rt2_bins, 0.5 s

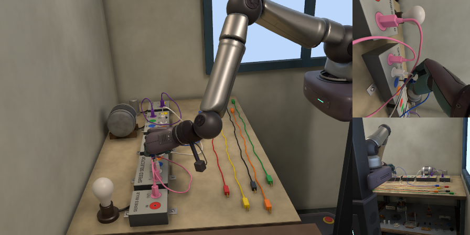R 680 109 84, 26 -70 -66, 96 24 13, 1, tips 15 36 124, 17 59 126, 7 45 62, -10 43 56, -22 42 51. Base. Camera 600 985 580, 0 -92 -40, -100 3 -8

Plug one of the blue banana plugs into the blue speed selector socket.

0 121 130 127 128 128 128 255 128 128 128 128 128 128 128 128 128 128 128 128 128 128 128 128 128 128
